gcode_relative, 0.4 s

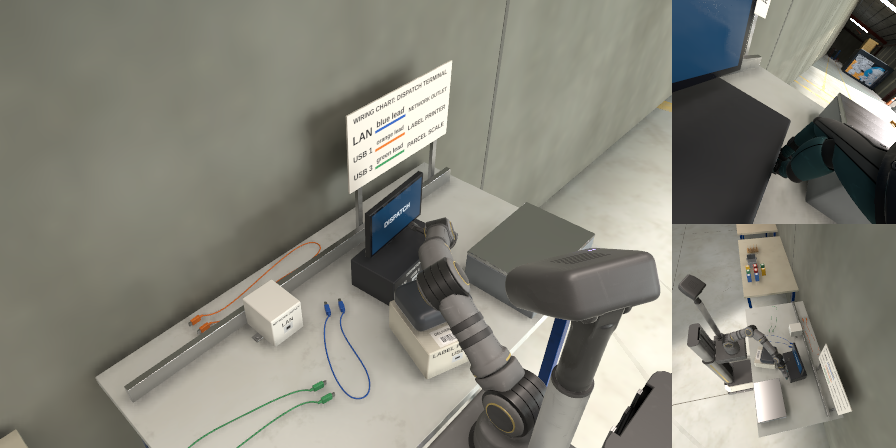R 516 -374 70, 28 0 -96, -2 -100 0, 0, tips 11 34 104, 17 40 105, 3 43 105. Base. Camera -195 674 1219, 57 -52 -64, -70 -71 -4

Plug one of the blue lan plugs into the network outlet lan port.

G91 G1 X24.0 Y0.1 Z0.0
M100 (thumb) -0.9 -1.2 -0.1
